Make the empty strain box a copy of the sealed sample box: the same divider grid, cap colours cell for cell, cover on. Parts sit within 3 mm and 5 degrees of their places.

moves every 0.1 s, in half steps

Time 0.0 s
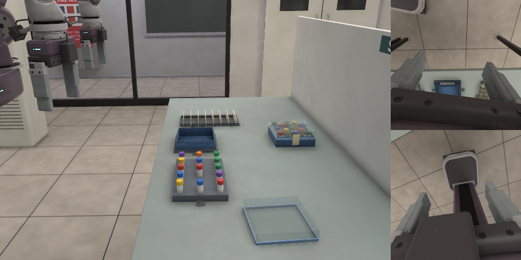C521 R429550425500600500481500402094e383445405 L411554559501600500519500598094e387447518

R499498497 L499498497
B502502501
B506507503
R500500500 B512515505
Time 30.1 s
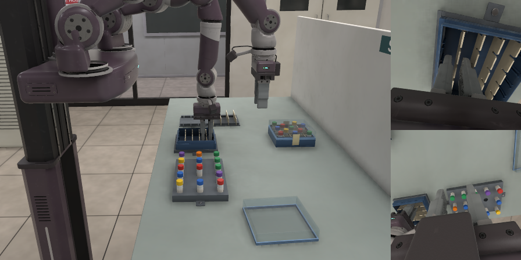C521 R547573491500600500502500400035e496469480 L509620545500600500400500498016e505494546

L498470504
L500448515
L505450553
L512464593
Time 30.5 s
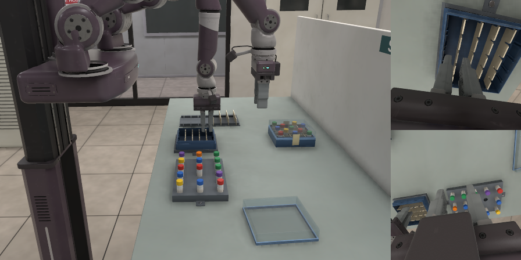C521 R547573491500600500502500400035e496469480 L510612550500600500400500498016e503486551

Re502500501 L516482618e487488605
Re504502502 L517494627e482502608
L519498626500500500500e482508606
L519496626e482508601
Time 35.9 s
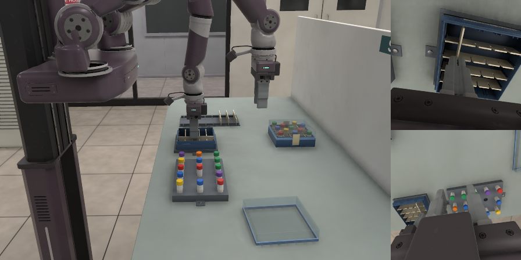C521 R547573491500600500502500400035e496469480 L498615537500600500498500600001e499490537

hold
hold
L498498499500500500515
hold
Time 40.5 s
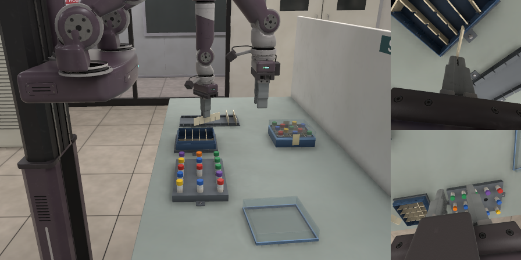C521 R547573491500600500502500400035e496469480 L508606566501600500446500584001e499480565

L451502402500568500500
L455502408499564502500
L465500426499552502500
L473500447497538501500
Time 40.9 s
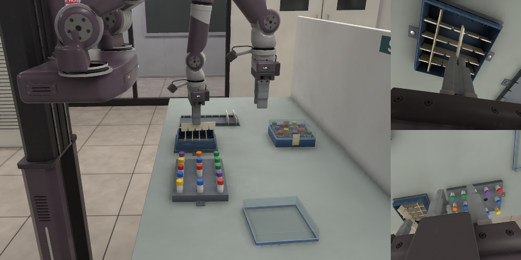C521 R547573491500600500502500400035e496469480 L500607548500600501485499599001e498480547

L485500474497520501500
L494500493
hold
hold
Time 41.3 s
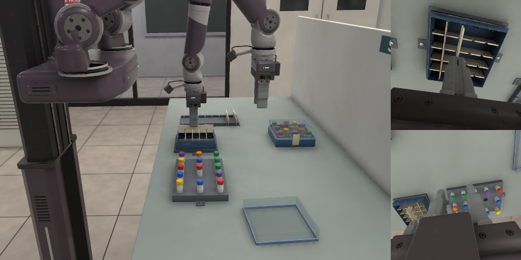C521 R547573491500600500502500400035e496469480 L498607543500600500497500600001e498480544

hold
hold
L498506499
L498516499
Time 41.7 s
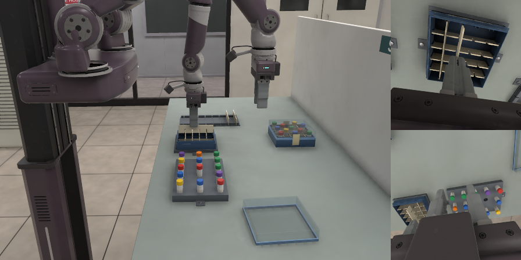C521 R547573491500600500502500400035e496469480 L498608543500600500497500600001e498481544

L498520499
L500518500
L497518501
L497520501501502498500
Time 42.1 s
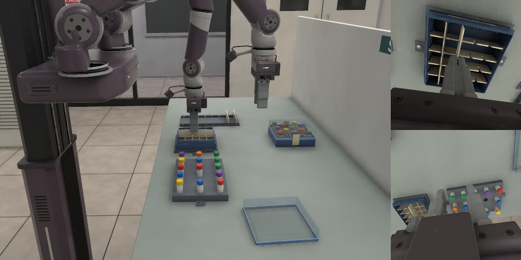C521 R547573491500600500502500400035e496469480 L498611543500600500497500600001e500485543

L498522499
L498524499
L498514499
hold
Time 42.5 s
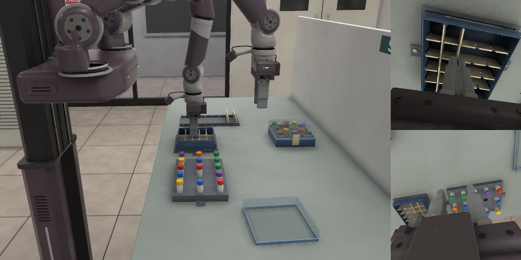C521 R547573491500600500502500400035e496469480 L498617543500600500498500600001e501490543

hold
hold
hold
hold
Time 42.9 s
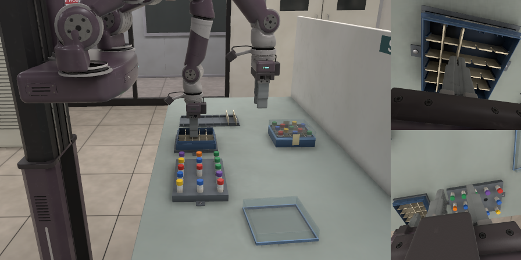C521 R547573491500600500502500400035e496469480 L498617543500600500498500600001e501490543

L500500500500500500515
hold
L498498499
hold
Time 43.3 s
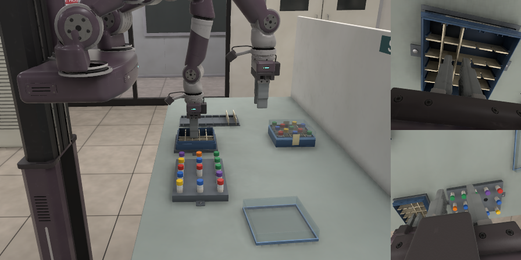C521 R547573491500600500502500400035e496469480 L498617543500600500498500600016e501490543

L499490502500498500500
L502468510500494500500
L511458524500482500500
L530470552500462500500
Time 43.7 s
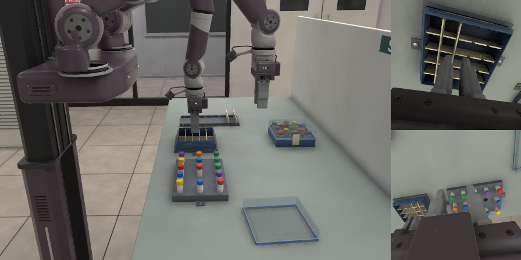C521 R547573491500600500502500400035e496469480 L499612545500600500495500600016e500485546

L543486577500446500500
L547496588500440500500
L549498589500438500500
L548498586500438500500
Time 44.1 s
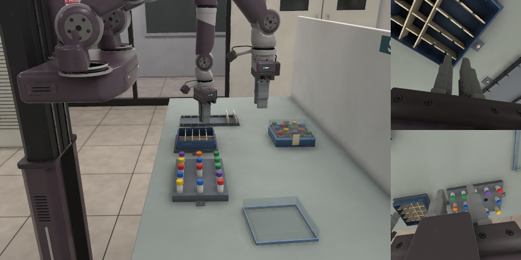C521 R547573491500600500502500400035e496469480 L509610564500600500451500587016e501483564

L548498586501438498500
L547500588501438498500
L547500588502438501500
L549500589502438501500
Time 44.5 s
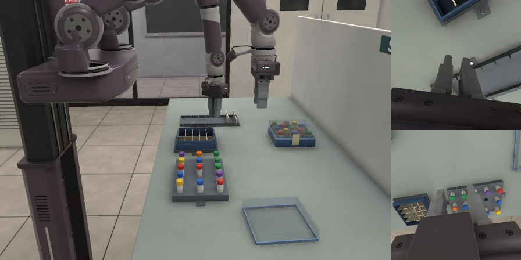C521 R547573491500600500502500400035e496469480 L520610583500600499417500556016e500486578

L549500589503438499500
L549500587503438499500
L545504581503442499500
L537520566503452499500
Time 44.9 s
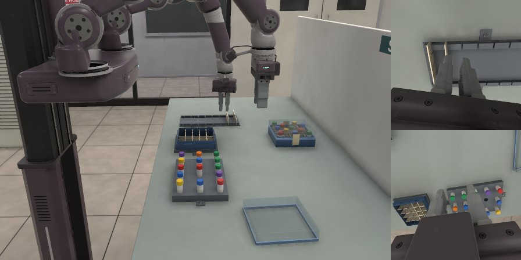C521 R547573491500600500502500400035e496469480 L530610602500600499401500514016e499492589

L526534546501466498500
L512540523501482498500
L503534503
L497518497
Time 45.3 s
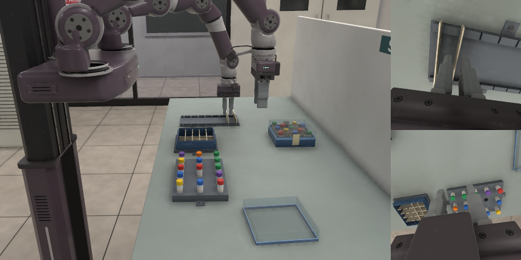C521 R547573491500600500502500400035e496469480 L534618608500600499400500498016e500502593

hold
hold
hold
L498498499500500500484
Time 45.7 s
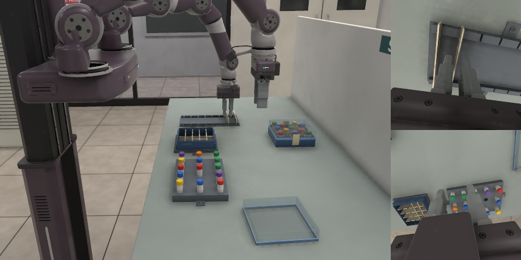C521 R547573491500600500502500400035e496469480 L534619608500600500400500498016e500502593

hold
hold
hold
L499488497
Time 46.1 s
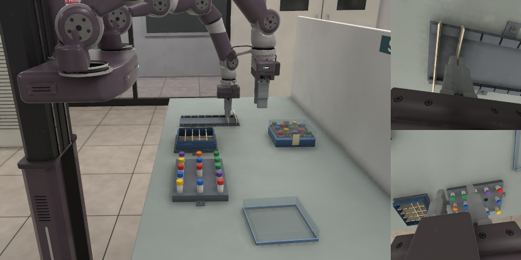C521 R547573491500600500502500400035e496469480 L534619608500600500400500498001e500502593

L499466497
L492446488500508500500
L476438465500526500500
L463448440500544500500
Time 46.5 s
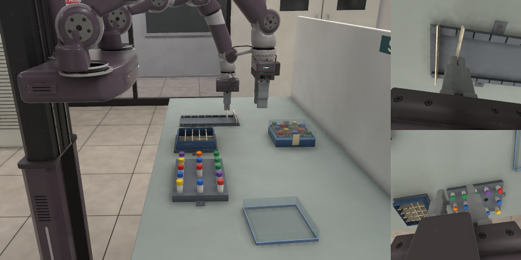C521 R547573491500600500502500400035e496469480 L532609605501600500400501507001e499492591

L451472422500558500500
L444492414499566502500
L442498412499568502500
L444500412499568502500
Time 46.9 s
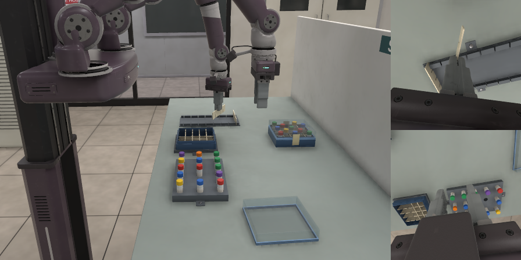C521 R547573491500600500502500400035e496469480 L523606590501600500411500545001e498483581

L442500412499568502500
L441500411499568502500
Re502504501 L441500411498568499500e510490437
L442500412498568499500e510496432
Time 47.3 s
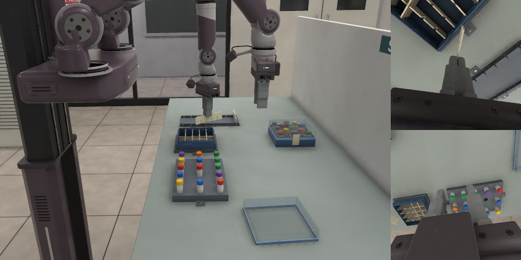C521 R547573491500600500502500400035e496469480 L510606569501600500449500586001e499480568

Re503502499 L442502414500568500500e508498423
L445502421499562502500
L456500440499548502500
L472498459500532500500
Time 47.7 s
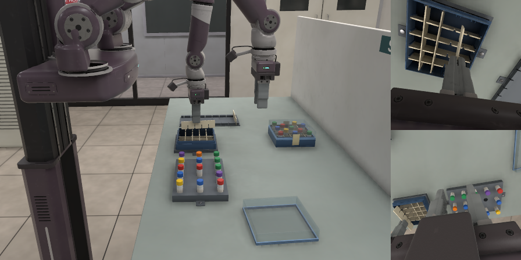C521 R547573491500600500502500400035e496469480 L500607554500600500488500599001e500480552

L486500481
L495500496497504501500
hold
hold
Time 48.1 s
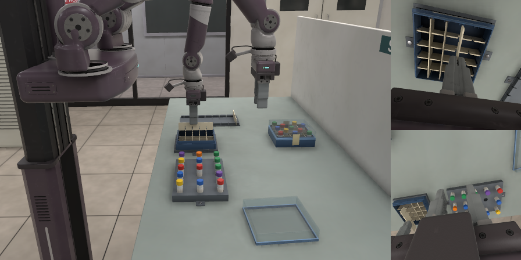C521 R547573491500600500502500400035e496469480 L497607550500600500498500600001e499480550

hold
L498506499
L498516499
L498520499
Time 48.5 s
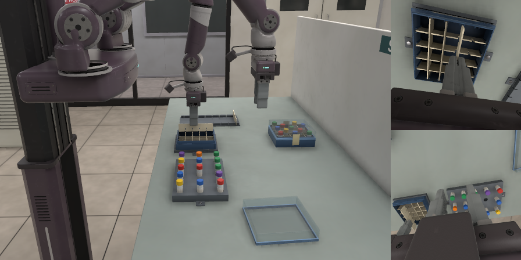C521 R547573491500600500502500400035e496469480 L498609550500600500498500600001e500482550

L500518500
L500518500
L498520499
L498522499
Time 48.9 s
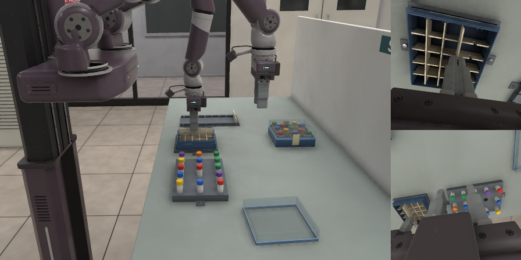C521 R547573491500600500502500400035e496469480 L498613550500600500498500600001e502487550

L498524499
L498516499
hold
hold
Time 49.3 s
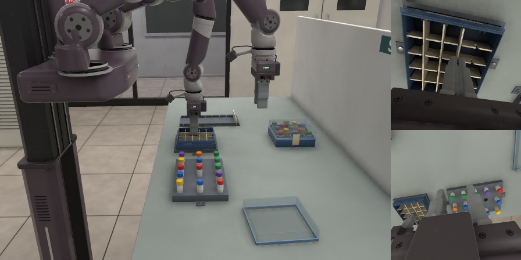C521 R547573491500600500502500400035e496469480 L498617550500600500498500600001e503490550

L497498501500500500515
hold
L498498499
hold
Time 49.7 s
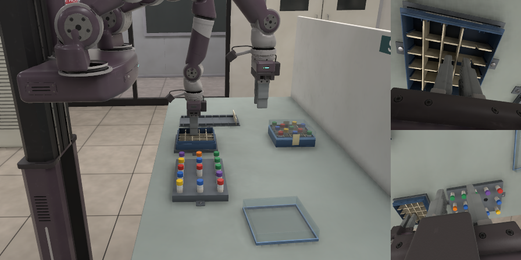C521 R547573491500600500502500400035e496469480 L498617550500600500498500600016e503490550

R496500498 L500494500
R490508489 L502476505501496498500
R480518476 L509458515501488498500
R468530462 L529464539500468500500
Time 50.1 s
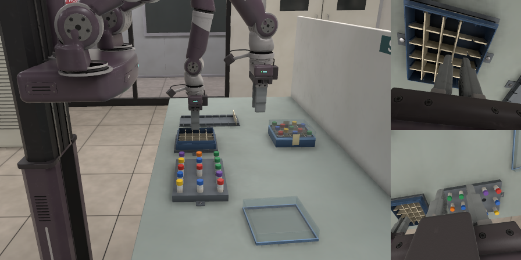C521 R544576487500600500502500400035e496469479 L500611553501600500491500600016e501485551

R459542454 L546480564499450502500
R457548449500502500500 L558492578500442500500
R454550445 L562498579502438501500
R452550444 L560500577502438501500
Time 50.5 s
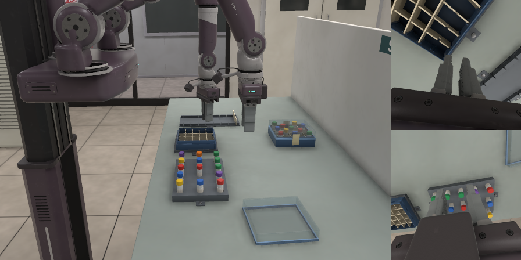C521 R535587476500600500501500400035e498470473 L512610569500600500449500586016e502483567

R450548444 L559500576501438498500
R451548442 L559498580501438498500
R453550442 L559498580502438501500
R452550444 L560500578503438499500
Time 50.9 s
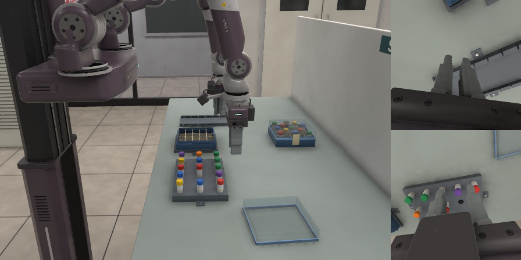C521 R526596465500600500502500400035e500475465 L524609584500600499419500559016e501487579

R454550445 L562500579503438499500
R459550449 L560498578501438498500
R462550457 L558502578501440498500
R474544474 L548516565503448499500
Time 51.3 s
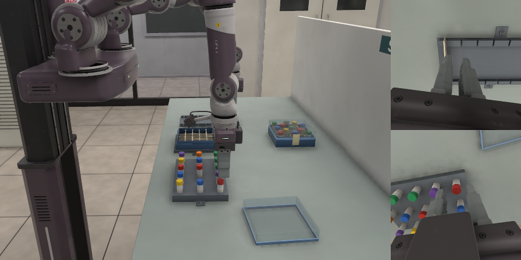C521 R517609454500600500502500400035e503483456 L538610603500600499401500512016e501494588

R490538489 L536532548503462499500
R497534497 L519540526501480498500
R498526499 L508538508501492498500
R498514499 L500522500
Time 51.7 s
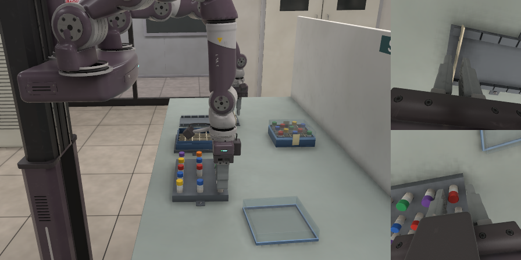C521 R516616453500600500502500400035e505490455 L542618608500600500400500498016e502506591

L497506497
hold
hold
hold
hold
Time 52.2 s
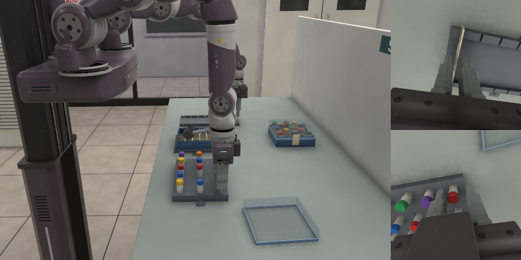C521 R516616453500600500502500400035e505490455 L542618608500600500400500498016e502506591

hold
R499498502
hold
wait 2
L498498499500500500484
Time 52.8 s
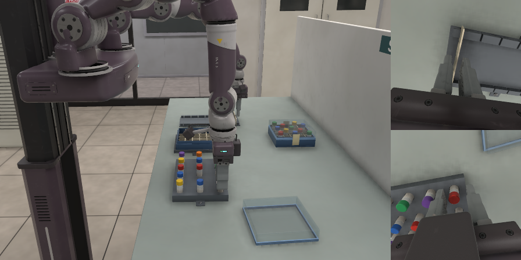C521 R517616454500600500502500400035e505490455 L542618608500600500400500498016e502506591

hold
hold
hold
L498484499
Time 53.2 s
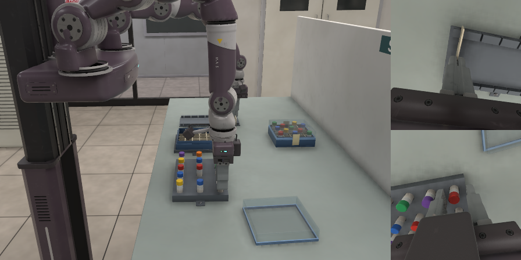C521 R517616454500600500502500400035e505490455 L542619608500600500400500498001e502507591

L498462499
L488444488500512500500
L468438464500530500500
L450452444500548500500
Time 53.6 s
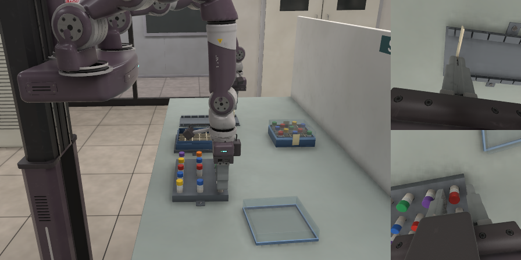C521 R517616454500600500502500400035e505490455 L540610606501600500400501505001e501495589

L437476429499560502500
L431494422499566502500
L431500422499568502500
L431500424499568502500
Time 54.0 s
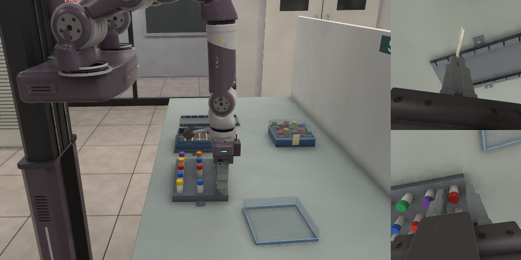C521 R516616454500600500502500400035e505490455 L526606589501600501415500553001e499485581

L430500421499568502500
L430500421497568501500
L430500421497568501500
L431500424499568502500
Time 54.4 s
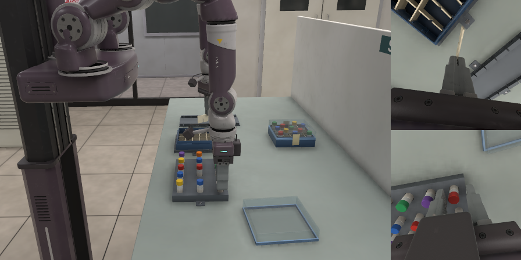C521 R516616454500600500502500400035e505490455 L511606572501600500452500588001e499480571

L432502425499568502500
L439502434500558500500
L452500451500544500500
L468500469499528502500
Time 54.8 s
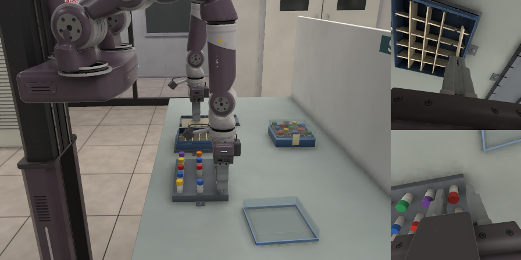C521 R516616454500600500502500400035e505490455 L499607558501600501492499600001e499480558

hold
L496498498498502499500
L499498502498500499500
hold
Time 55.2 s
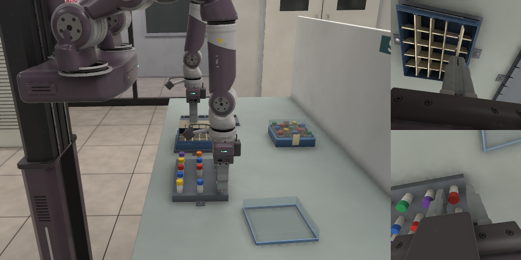C521 R517616454500600500502500400035e505490455 L497607557500600500498500600000e498480557

hold
hold
R494498504 L502498516500514500526
R492498508 L506496535500530500500
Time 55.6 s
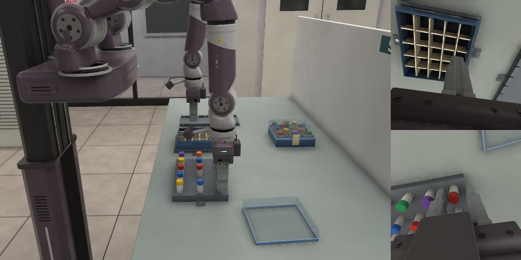C521 R516616454500600500502500400035e505490456 L498607558500600500502500600007e498480558

L513496556500544500500
R496498505500500500464 L516494568500554500500
L515494572500558500500
R497494501 L516492573501560498500
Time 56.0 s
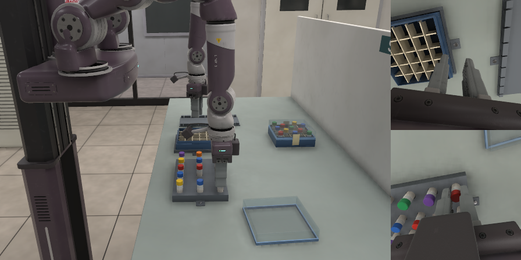C521 R516616455500600500502500400016e505490456 L501606572500600499539501592026e497479572

R498474499 L517492571503560499500
R497450501 L519492572502560501500
R499424508 L520492574502560501500
R498412525 L521492577500560500500
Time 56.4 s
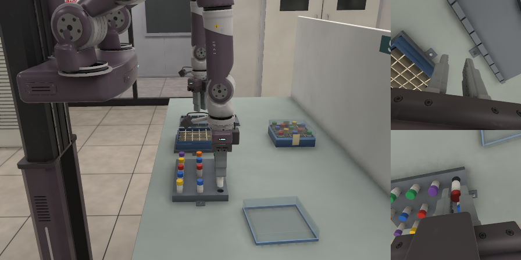C521 R516606455500600500501500400016e502481457 L504605587500600500575500566026e495479584

R497440566 L521492577498560499500
R497478608 L522492575498560499500
R497498627 L520494574501560498500
R495500631 L515494570503556499500
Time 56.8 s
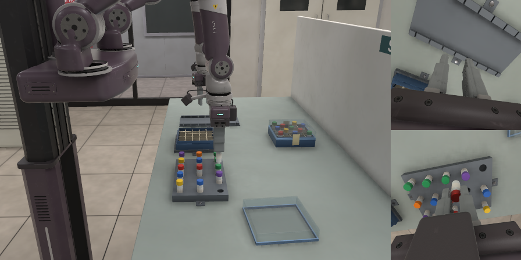C521 R515599472500600499501499400016e498474474 L509603601500600499595500531026e492479595

R493502630 L510494552503544499500
R494502628 L505494535500530500500
R492502628 L502496516500516500500
R494502628
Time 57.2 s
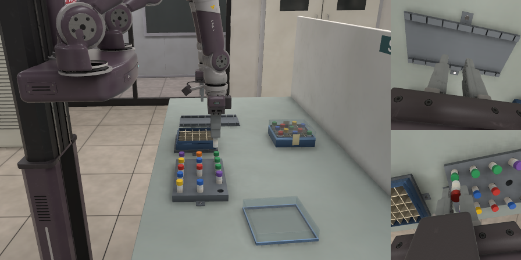C521 R514599503500600499501499400016e494476494 L511603612500600499600500501026e490480599

R493502630 L499498497
R493502630
R494502628
R494502628
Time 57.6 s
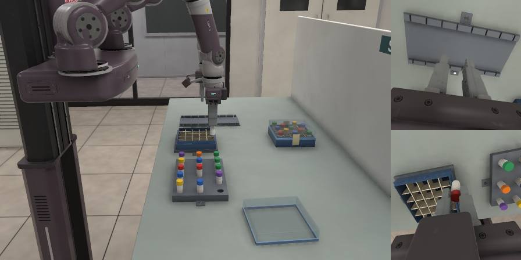C521 R514600530500600499501499400016e487482510 L511603612500600500600500501026e490480599

R492500628
R493500621
R494502598
R495502567
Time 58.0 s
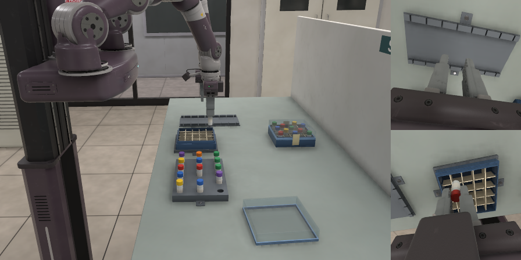C521 R513600555500600499501499400016e482491522 L511603612500600500600500501026e490480599

R496500535
hold
hold
R499498497502498501500
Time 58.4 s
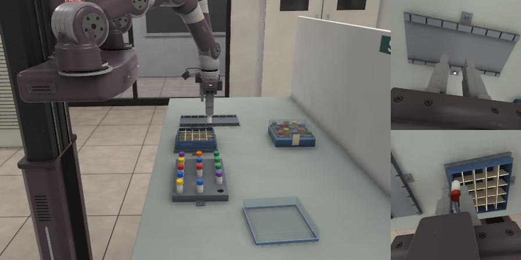C521 R512600560500600500501500400016e481493524 L511603612500600500600500501026e490480599

hold
hold
R497514497
R496532494
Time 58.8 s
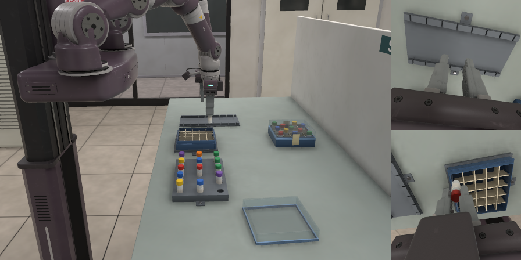C521 R512602560499600500502500400016e481494524 L511603612500600500600500501026e490480599

R498540495501502498500
R498540495
R497536497
R498532499
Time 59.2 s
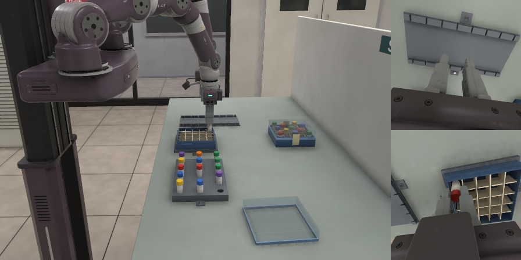C521 R512611559500600500501500400016e482501525 L511603612500600500600500501026e490480599

R496526498
R497520497
hold
hold
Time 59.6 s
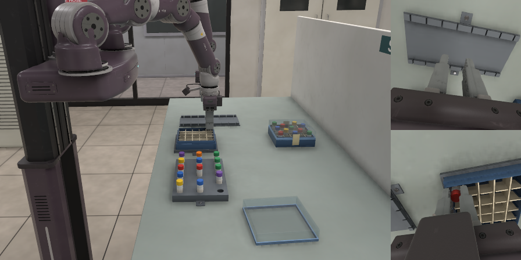C521 R512615560500600500502500400016e483505525 L511603612500600500600500501026e490480599

hold
hold
R498500499500500500514
R498500499500500500513
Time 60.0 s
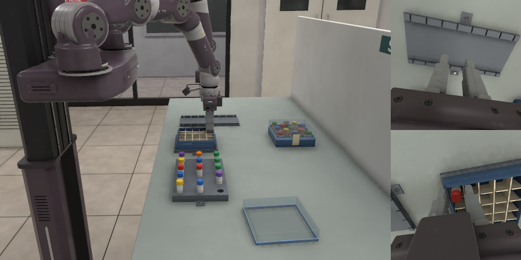C521 R512615560500600500501500400030e483505525 L511603612500600500600500501026e490480599

hold
hold
R497494497
R497472497
R497454488
